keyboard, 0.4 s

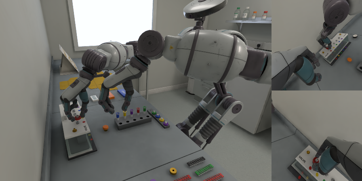R -254 387 609, 0 100 0, -77 0 -64, 10, tips 22 37 153, 24 80 155, 9 56 80. L -65 298 528, 0 100 0, 99 0 16, 26, tips 22 -35 153, 34 -81 155, 9 -81 155. Base. Camera 544, 0 40 92, 100 -1 0

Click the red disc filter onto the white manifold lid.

R> a4 f9 s1 x10
